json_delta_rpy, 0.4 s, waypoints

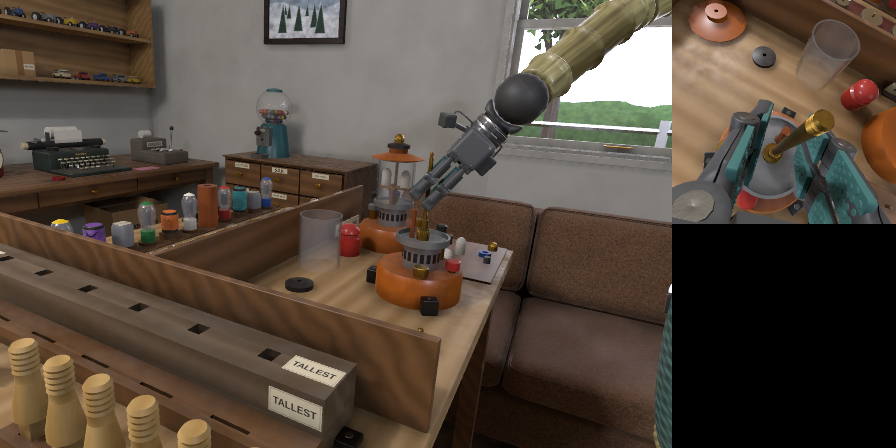R 600 -33 197, 55 28 -79, 46 -89 1, 32. Camera 170 701 358, 64 -72 -27, -73 -68 5

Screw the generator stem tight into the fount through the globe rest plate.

{"arm": {"position": {"x": 0.3, "y": 0.0, "z": -53.5}, "rotation": {"roll": 0.3, "pitch": 0.0, "yaw": -0.5}, "grip": 0.31}}
